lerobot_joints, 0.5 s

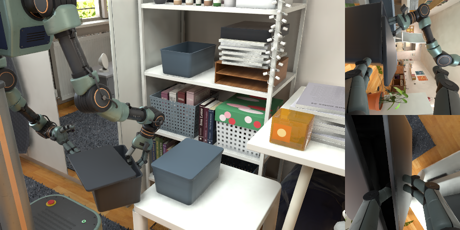R joints 0 15 65 29 -88 23, 293 -308 548, -35 25 -90, 76 -48 -43, 0, tips 0 -9 144, 12 7 145, -12 7 145. L joints -4 -6 36 -96 89 -152, 207 -60 632, -7 -100 4, -9 4 100, 126, tips 0 75 145, 12 -74 147, -12 -74 147. Torso joints 665. Camera -585 -1107 1282, 76 51 -39, 56 -83 -1
{"right_j1.pos": 0.2, "right_j2.pos": 15.4, "right_j3.pos": 64.7, "right_j4.pos": 28.7, "right_j5.pos": -88.5, "right_j6.pos": 22.9, "right_grip.pos": 0, "right_thumb_x.pos": 0.0, "right_thumb_y.pos": -9.2, "right_thumb_z.pos": 144.3, "right_index_x.pos": 11.5, "right_index_y.pos": 7.0, "right_index_z.pos": 145.3, "right_middle_x.pos": -11.5, "right_middle_y.pos": 6.9, "right_middle_z.pos": 145.2, "left_j1.pos": -3.8, "left_j2.pos": -6.2, "left_j3.pos": 36.2, "left_j4.pos": -95.9, "left_j5.pos": 89.1, "left_j6.pos": -152.5, "left_grip.pos": 100, "left_thumb_x.pos": 0.0, "left_thumb_y.pos": 75.1, "left_thumb_z.pos": 145.4, "left_index_x.pos": 11.5, "left_index_y.pos": -74.1, "left_index_z.pos": 146.5, "left_middle_x.pos": -11.5, "left_middle_y.pos": -74.1, "left_middle_z.pos": 146.5, "t1.pos": 664.6}

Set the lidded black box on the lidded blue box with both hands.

{"right_j1.pos": 0.6, "right_j2.pos": 15.5, "right_j3.pos": 64.0, "right_j4.pos": 29.2, "right_j5.pos": -88.8, "right_j6.pos": 22.7, "right_grip.pos": 0, "right_thumb_x.pos": 0.0, "right_thumb_y.pos": 20.4, "right_thumb_z.pos": 123.9, "right_index_x.pos": 11.5, "right_index_y.pos": -14.7, "right_index_z.pos": 132.9, "right_middle_x.pos": -11.5, "right_middle_y.pos": -15.5, "right_middle_z.pos": 132.4, "left_j1.pos": -3.6, "left_j2.pos": -6.3, "left_j3.pos": 35.8, "left_j4.pos": -96.1, "left_j5.pos": 89.1, "left_j6.pos": -152.9, "left_grip.pos": 100, "left_thumb_x.pos": 0.0, "left_thumb_y.pos": 75.1, "left_thumb_z.pos": 145.4, "left_index_x.pos": 11.5, "left_index_y.pos": -74.1, "left_index_z.pos": 146.5, "left_middle_x.pos": -11.5, "left_middle_y.pos": -74.1, "left_middle_z.pos": 146.5, "t1.pos": 664.6}
